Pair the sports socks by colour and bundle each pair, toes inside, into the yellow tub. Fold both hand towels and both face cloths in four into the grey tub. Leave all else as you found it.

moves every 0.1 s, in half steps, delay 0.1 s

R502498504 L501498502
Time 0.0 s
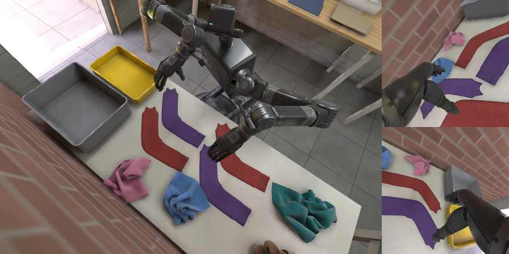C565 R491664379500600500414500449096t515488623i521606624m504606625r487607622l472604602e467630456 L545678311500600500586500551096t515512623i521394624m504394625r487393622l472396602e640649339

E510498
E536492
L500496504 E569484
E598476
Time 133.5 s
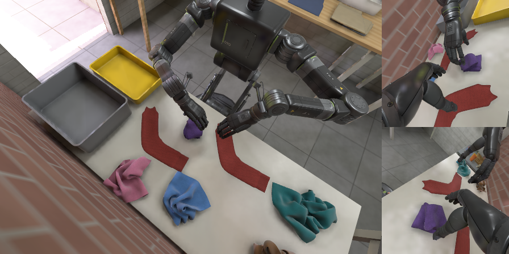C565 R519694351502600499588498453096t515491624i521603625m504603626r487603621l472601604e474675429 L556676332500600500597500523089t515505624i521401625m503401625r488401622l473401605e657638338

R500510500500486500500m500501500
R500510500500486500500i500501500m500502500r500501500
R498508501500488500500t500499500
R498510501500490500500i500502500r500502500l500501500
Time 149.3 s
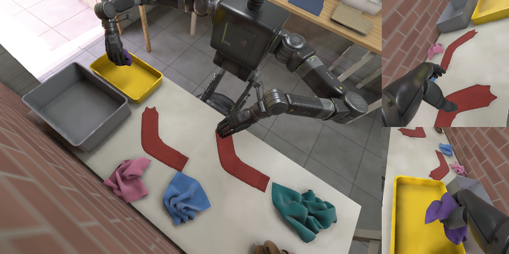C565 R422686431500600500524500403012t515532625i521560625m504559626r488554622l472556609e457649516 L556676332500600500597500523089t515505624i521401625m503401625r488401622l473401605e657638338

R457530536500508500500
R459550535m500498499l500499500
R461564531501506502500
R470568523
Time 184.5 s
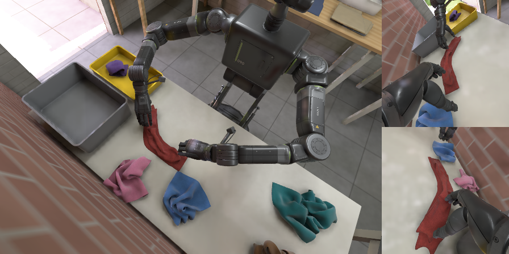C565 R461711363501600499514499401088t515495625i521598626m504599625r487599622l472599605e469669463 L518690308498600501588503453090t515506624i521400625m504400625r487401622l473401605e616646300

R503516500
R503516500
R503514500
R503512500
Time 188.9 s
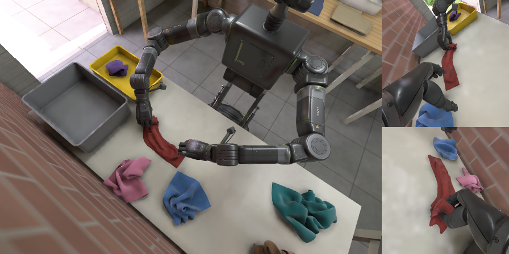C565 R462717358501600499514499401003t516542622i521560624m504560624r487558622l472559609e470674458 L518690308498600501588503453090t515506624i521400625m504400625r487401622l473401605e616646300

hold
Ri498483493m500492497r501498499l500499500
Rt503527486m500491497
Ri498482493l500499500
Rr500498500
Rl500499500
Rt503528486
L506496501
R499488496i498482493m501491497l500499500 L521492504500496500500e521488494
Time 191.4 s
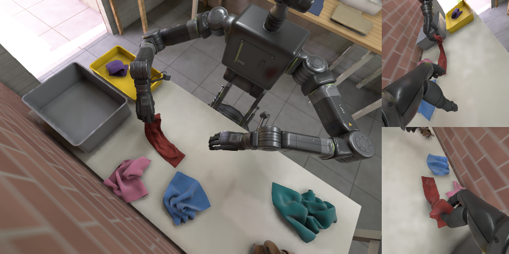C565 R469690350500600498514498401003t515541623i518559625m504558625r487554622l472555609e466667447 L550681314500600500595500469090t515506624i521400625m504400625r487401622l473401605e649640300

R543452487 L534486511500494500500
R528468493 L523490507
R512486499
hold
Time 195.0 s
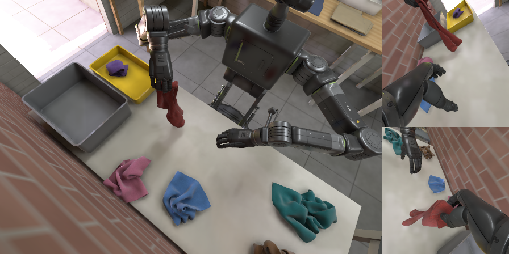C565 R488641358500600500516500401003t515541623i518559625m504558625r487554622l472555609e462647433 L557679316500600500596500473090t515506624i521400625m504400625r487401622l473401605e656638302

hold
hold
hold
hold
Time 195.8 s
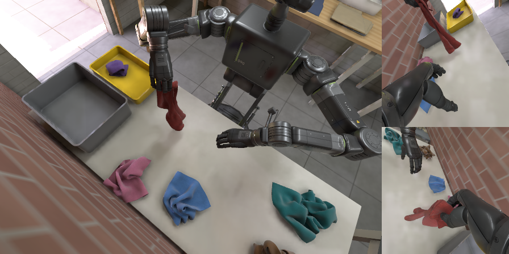C565 R488641358500600500516500401003t515541623i518559625m504558625r487554622l472555609e462647433 L557679316500600500596500473090t515506624i521400625m504400625r487401622l473401605e656638302

hold
hold
hold
hold
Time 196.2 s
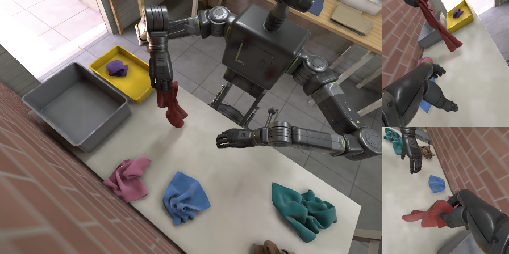C565 R488641358500600500516500401003t515541623i518559625m504558625r487554622l472555609e462647433 L557679316500600500596500473090t515506624i521400625m504400625r487401622l473401605e656638302

hold
hold
hold
hold
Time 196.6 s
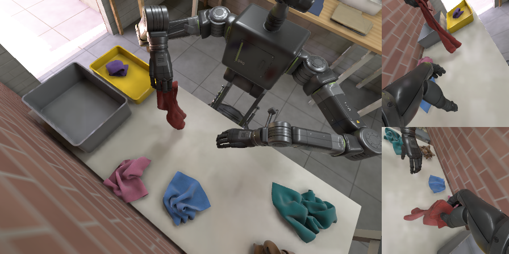C565 R488641358500600500516500401003t515541623i518559625m504558625r487554622l472555609e462647433 L557679316500600500596500473090t515506624i521400625m504400625r487401622l473401605e656638302

hold
hold
hold
hold
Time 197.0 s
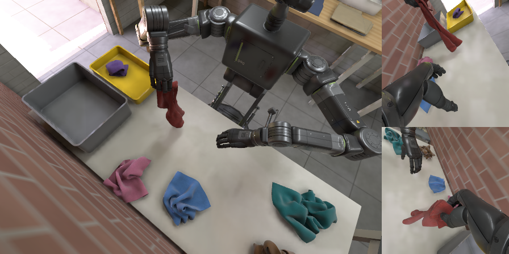C565 R488641358500600500516500401003t515541623i518559625m504558625r487554622l472555609e462647433 L557679316500600500596500473090t515506624i521400625m504400625r487401622l473401605e656638302

hold
hold
hold
hold
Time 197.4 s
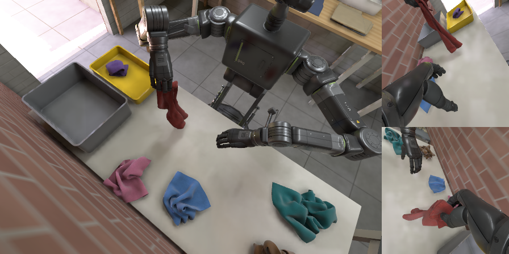C565 R488641358500600500516500401003t515541623i518559625m504558625r487554622l472555609e462647433 L557679316500600500596500473090t515506624i521400625m504400625r487401622l473401605e656638302

hold
hold
hold
hold
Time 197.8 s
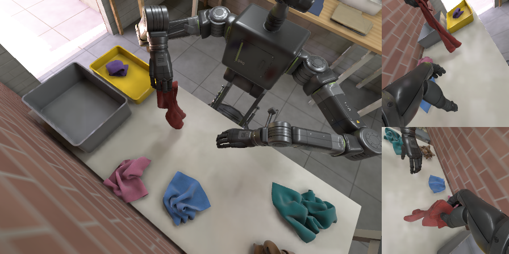C565 R488641358500600500516500401003t515541623i518559625m504558625r487554622l472555609e462647433 L557679316500600500596500473090t515506624i521400625m504400625r487401622l473401605e656638302

hold
hold
hold
hold
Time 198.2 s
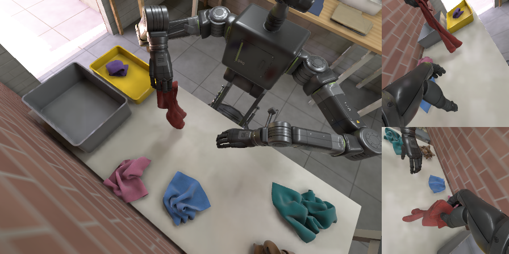C565 R488641358500600500516500401003t515541623i518559625m504558625r487554622l472555609e462647433 L557679316500600500596500473090t515506624i521400625m504400625r487401622l473401605e656638302

hold
hold
hold
hold
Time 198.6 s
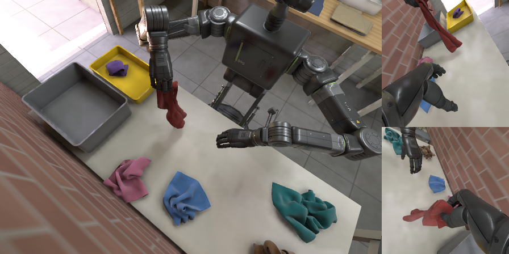C565 R488641358500600500516500401003t515541623i518559625m504558625r487554622l472555609e462647433 L557679316500600500596500473090t515506624i521400625m504400625r487401622l473401605e656638302

hold
hold
hold
hold
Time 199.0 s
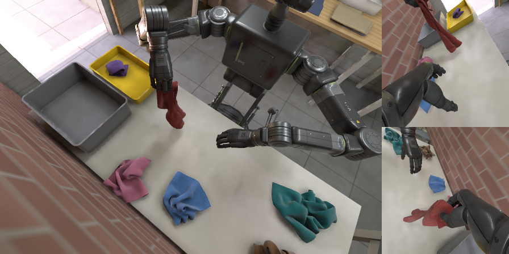C565 R488641358500600500516500401003t515541623i518559625m504558625r487554622l472555609e462647433 L557679316500600500596500473090t515506624i521400625m504400625r487401622l473401605e656638302

hold
hold
hold
hold
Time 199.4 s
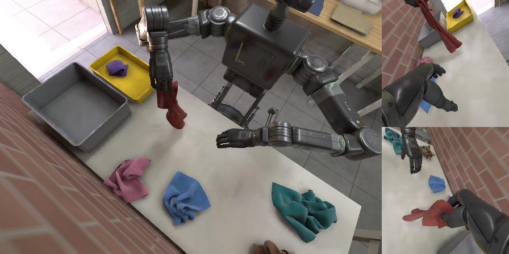C565 R488641358500600500516500401003t515541623i518559625m504558625r487554622l472555609e462647433 L557679316500600500596500473090t515506624i521400625m504400625r487401622l473401605e656638302

hold
hold
hold
hold
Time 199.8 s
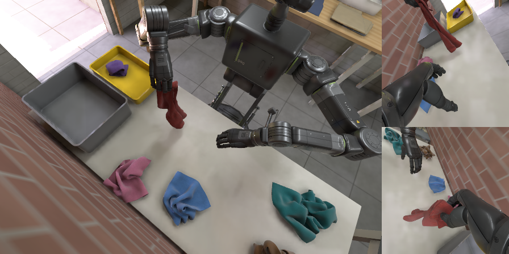C565 R488641358500600500516500401003t515541623i518559625m504558625r487554622l472555609e462647433 L557679316500600500596500473090t515506624i521400625m504400625r487401622l473401605e656638302

hold
hold
hold
R485486514
R471476525
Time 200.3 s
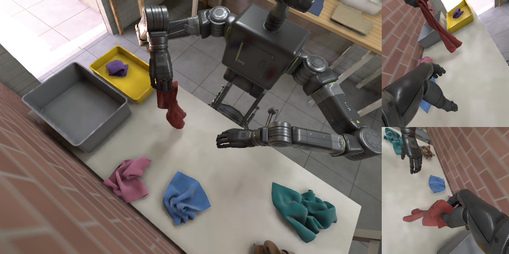C565 R488641358500600500516500401003t515541623i518559625m504558625r487554622l472555609e462647433 L557679316500600500596500473090t515506624i521400625m504400625r487401622l473401605e656638302

R463470531
R463472531
R463472531e495480527
R463474531e496474537
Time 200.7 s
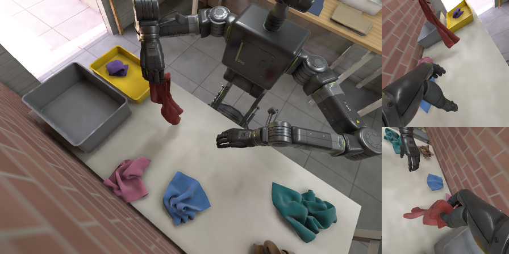C565 R480636364500600500516500401003t515541623i518559625m504558625r487554622l472555609e461644437 L557679316500600500596500473090t515506624i521400625m504400625r487401622l473401605e656638302

R463478531e496474541
R465482533e498482537
R462488532
R463490531
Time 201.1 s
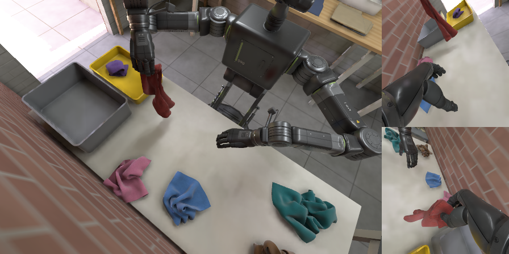C565 R472632370500600500516500401003t515541623i518559625m504558625r487554622l472555609e460640445 L557679316500600500596500473090t515506624i521400625m504400625r487401622l473401605e656638302

R461494531
R459496532
R457498533
R453498534501500502500
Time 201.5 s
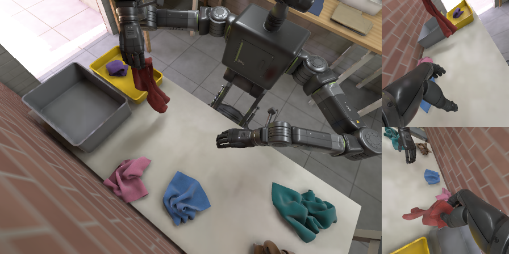C565 R463631376500600500516500401003t515541623i518559625m504558625r487554622l472555609e460639450 L556679316500600500596500473090t515506624i521400625m504400625r487401622l473401605e656638302

R450498534
R449498532
R446498532
R446498532
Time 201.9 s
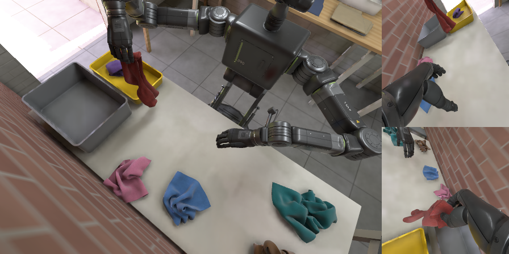C565 R452631382500600500516500401003t515541623i518559625m504558625r487554622l472555609e461639455 L556679316500600500596500473090t515506624i521400625m504400625r487401622l473401605e656638302

R446498532
R448500531
R451500531
R454498529
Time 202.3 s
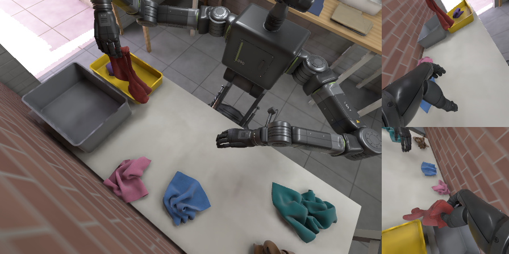C565 R440632388500600500516500401003t515541623i518559625m504558625r487554622l472555609e461638456 L556679316500600500596500473090t515506624i521400625m504400625r487401622l473401605e656638302

R457498526
R460498524
R465500520e501486504
R469498519e501478512
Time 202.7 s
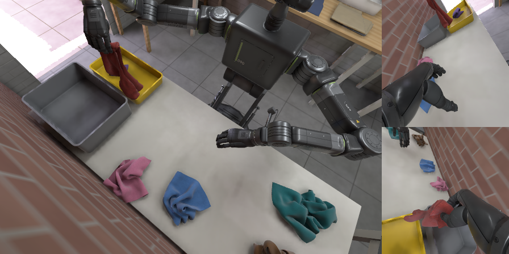C565 R430632394500600500516500401003t515541623i518559625m504558625r487554622l472555609e461637456 L556679316500600500596500473090t515506624i521400625m504400625r487401622l473401605e656638302

R475498517
R481500515
R487504510
R492506509
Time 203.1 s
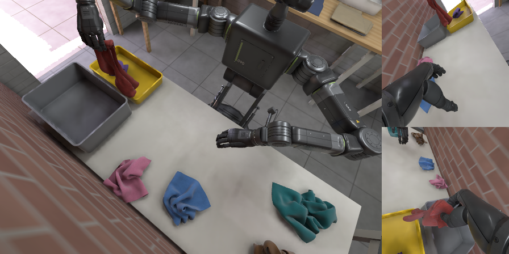C565 R424633397500600500516500401003t515541623i518559625m504558625r487554622l472555609e461634458 L556679316500600500596500473090t515506624i521400625m504400625r487401622l473401605e656638302

R493512508
R495518509
R496524508
R497526505
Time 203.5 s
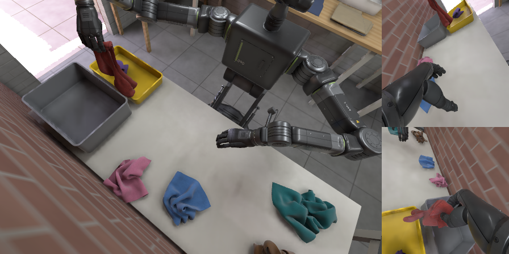C565 R422636398500600500516500401003t515541623i518559625m504558625r487554622l472555609e461635459 L556679316500600500596500473090t515506624i521400625m504400625r487401622l473401605e656638302

R497530505
R497530505
R497530505
R498528504
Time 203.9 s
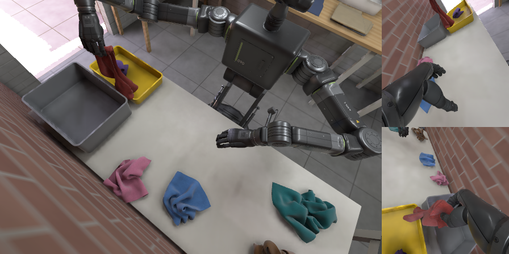C565 R421643399500600500516500401003t515541623i518559625m504558625r487554622l472555609e462638462 L556679316500600500596500473090t515506624i521400625m504400625r487401622l473401605e656638302

R498528504
R499526506
R502526506
R503528508
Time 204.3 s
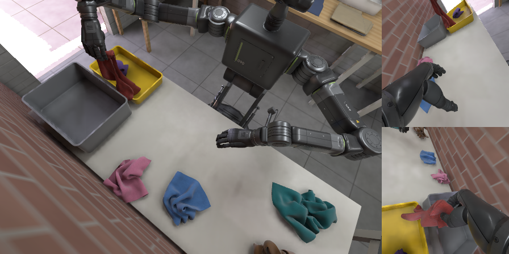C565 R420649400500600500516500401003t515541623i518559625m504558625r487554622l472555609e462640465 L556679316500600500596500473090t515506624i521400625m504400625r487401622l473401605e656638302

R503528510
R503526513
R504524518
R505522526
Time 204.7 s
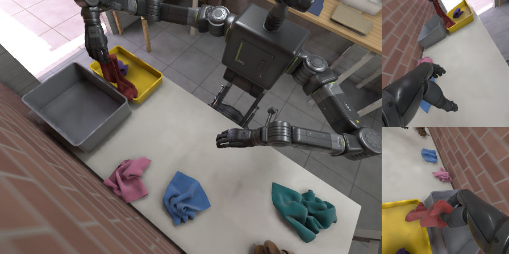C565 R420656402500600500516500401003t515541623i518559625m504558625r487554622l472555609e464642470 L556679317500600500596500473090t515506624i521400625m504400625r487401622l473401605e656638302

R507522538
R509522547
R511522553
R512522557
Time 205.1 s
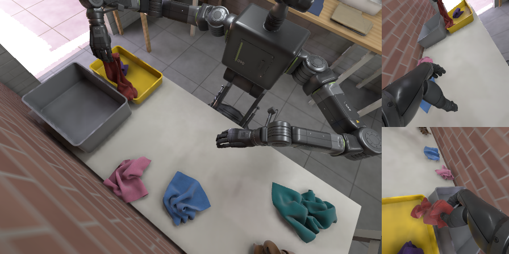C565 R421661410500600500516500401003t515541623i518559625m504558625r487554622l472555609e467642478 L556679317500600500596500473090t515506624i521400625m504400625r487401622l473401605e656638302

R511520553
R511520547
R510522543
R510524538
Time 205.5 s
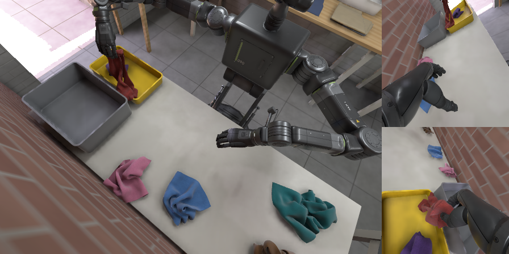C565 R422666421500600500516500401003t515541623i518559625m504558625r487554622l472555609e473636490 L556679317500600500596500473090t515506624i521400625m504400625r487401622l473401605e656638302

R507524535
R507524532
R507522532
R508524529
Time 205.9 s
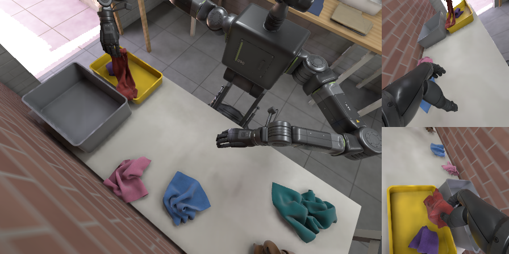C565 R423672429500600500516500401003t515541623i518559625m504558625r487554622l472555609e477629497 L557679317500600500596500473090t515506624i521400625m504400625r487401622l473401605e656638302

R508524529e515492516
R508524527e514494515
R507522525e511490511
R507522522e509488508
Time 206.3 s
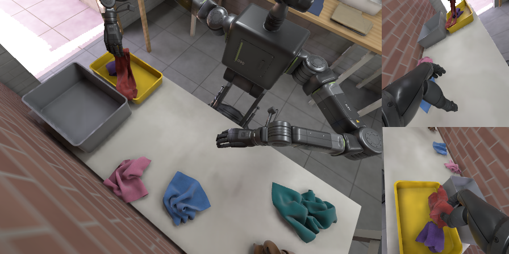C565 R425677435500600500516500401003t515541623i518559625m504558625r487554622l472555609e481626500 L557678317500600500596500473090t515506624i521400625m504400625r487401622l473401605e656638302

R505514513e507492505
hold
hold
hold
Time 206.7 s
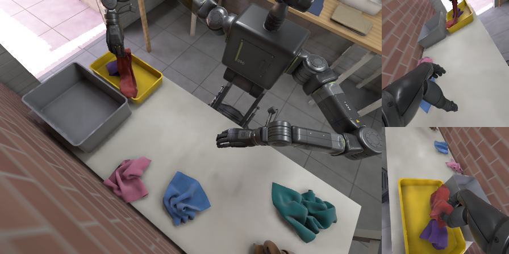C565 R425680437500600500516500401003t515541623i518559625m504558625r487554622l472555609e482624502 L557679317500600500596500473090t515506624i521400625m504400625r487401622l473401605e656638302

hold
hold
R502498496
hold
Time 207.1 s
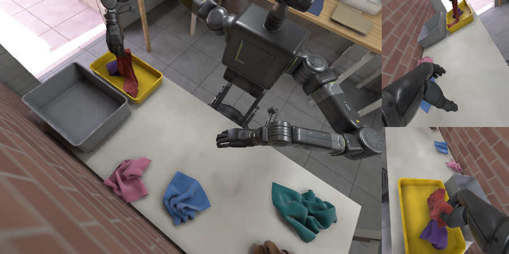C565 R425680437500600500516500401003t515541623i518559625m504558625r487554622l472555609e482624501 L557678317500600500596500473090t515506624i521400625m504400625r487401622l473401605e656638302

R502498496
hold
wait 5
R507484505500502500500
R510472510500506500500
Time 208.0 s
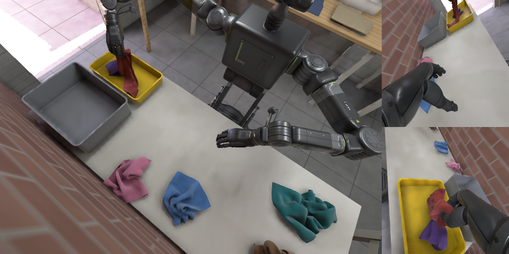C565 R425680437500600500516500401003t515541623i518559625m504558625r487554622l472555609e482624501 L557679317500600500596500473090t515506624i521400625m504400625r487401622l473401605e656638302

R513466513500508500500
R513468513500508500500
R513474513500508500500
R513478513500506500500
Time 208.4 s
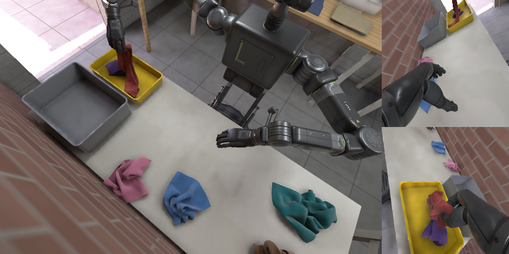C565 R427674440500600500511500401003t515541623i518559625m504558625r487554622l472555609e485621504 L557678317500600500596500473090t515506624i521400625m504400625r487401622l473401605e656638302

R513484513500506500500
R511490511500506500500
R513494513500506500500
R511498514
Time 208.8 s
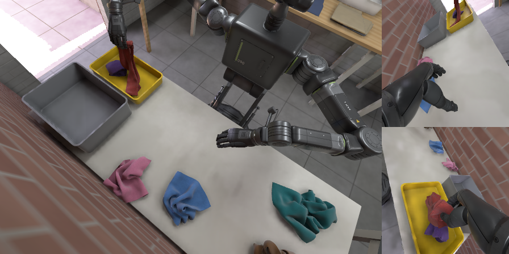C565 R429671443500600500506500400003t515541623i518559625m504558625r487554622l472555609e489618507 L557678317500600500596500473090t515506624i521400625m504400625r487401622l473401605e656638302

R511500514500504500500
R510502513500504500500
R510504515500504500500
R510508515500504500500
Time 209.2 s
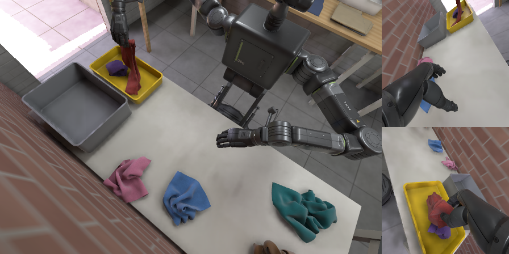C565 R431672446500600500503500400003t515541623i518559625m504558625r487554622l472555609e492616509 L557678317500600500596500473090t515506624i521400625m504400625r487401622l473401605e656638302

R510512515
R508514514
R506508508500502500500
hold
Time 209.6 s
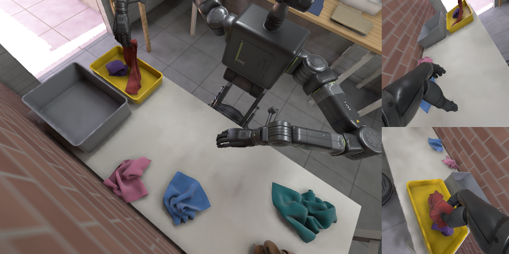C565 R433675449500600500502500400003t515541623i518559625m504558625r487554622l472555609e495615511 L557678317500600500596500473090t515506624i521400625m504400625r487401622l473401605e656638302

hold
hold
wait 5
Re497514502
Re498528507
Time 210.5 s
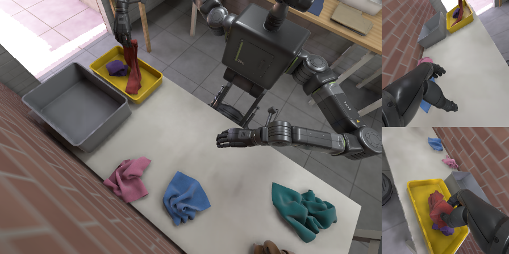C565 R433675450500600500501500400003t515541623i518559625m504558625r487554622l472555609e495615511 L557678317500600500596500473090t515506624i521400625m504400625r487401622l473401605e656638302

Re499536508
Re499538508
Re498538507
Re497538505
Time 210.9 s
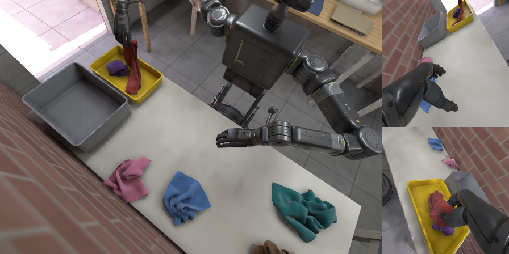C565 R433675450500600499501499400003t515541623i518559625m504558625r487554622l472555609e495621512 L557678317500600500596500473090t515506624i521400625m504400625r487401622l473401605e656638302

Re494536502
Re496532501
Re496538501
Re494540499
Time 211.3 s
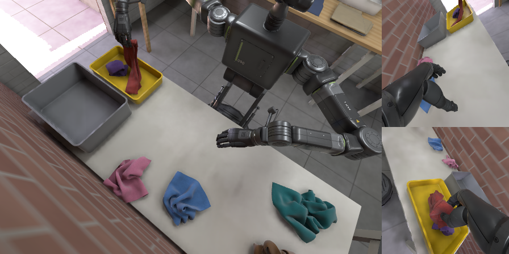C565 R433675450500600500501500400003t515541623i518559625m504558625r487554622l472555609e495628513 L557679317500600500596500473090t515506624i521400625m504400625r487401622l473401605e656638302

Re497534500
R503496508
R506492518
R507490522
